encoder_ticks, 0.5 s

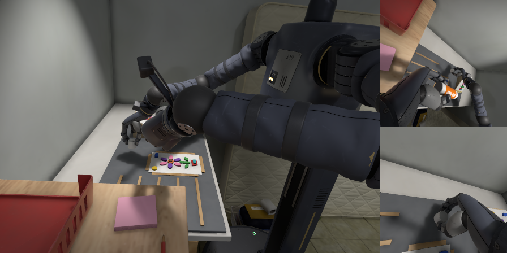R joints 44 33 -60 94 24 -82 84, 583 -177 95, -3 15 -99, 85 -51 -11, 23, tips 15 30 124, 24 68 125, 6 67 125, -10 42 56, -22 42 51. L joints 72 69 -80 111 123 -41 75, 482 133 332, -22 -97 -12, -68 6 73, 21, tips 16 -31 124, 23 -68 126, 6 -67 125, -10 -43 56, -22 -42 51. Torso joints 750. Base. Camera 509 637 531, -17 -90 -40, -98 15 9
2553,2424,1370,3112,2316,1110,3002,23,15,30,124,24,68,125,6,67,125,-10,42,56,-22,42,51,2864,2831,1135,3317,3453,1584,2897,21,16,-31,124,23,-68,126,6,-67,125,-10,-43,56,-22,-42,51,750,0,0,2048

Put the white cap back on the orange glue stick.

2535,2439,1506,3191,2508,1075,3058,8,18,52,117,22,55,122,6,57,122,-10,42,56,-21,42,51,2889,2832,1107,3338,3422,1642,3129,7,18,-64,109,21,-49,119,6,-50,118,-10,-43,55,-21,-42,51,750,0,0,2048
